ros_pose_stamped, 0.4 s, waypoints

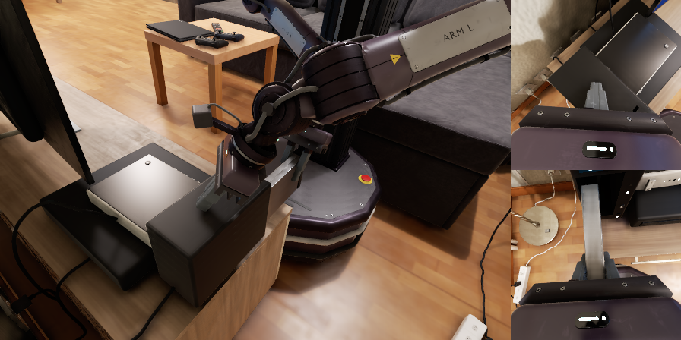R 294 65 102, 50 0 -87, 0 -100 0, 27. L 543 37 182, 35 -42 -84, -77 -64 0, 0. Camera 772 285 531, -64 -43 -64, -59 80 6
right_pose: {position: {x: 0.2939, y: 0.0655, z: 0.1019}, orientation: {x: -0.966, y: -0.001, z: -0.257, w: 0.000}}
right_gripper: {position: 0.0269}
left_pose: {position: {x: 0.5434, y: 0.0372, z: 0.1825}, orientation: {x: 0.869, y: -0.406, z: 0.255, w: 0.120}}
left_gripper: {position: 0.0000}

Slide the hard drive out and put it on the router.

right_pose: {position: {x: 0.2858, y: 0.0662, z: 0.1033}, orientation: {x: -0.966, y: -0.001, z: -0.259, w: 0.000}}
right_gripper: {position: 0.0002}
left_pose: {position: {x: 0.5432, y: 0.0374, z: 0.1766}, orientation: {x: 0.870, y: -0.406, z: 0.253, w: 0.119}}
left_gripper: {position: 0.0005}
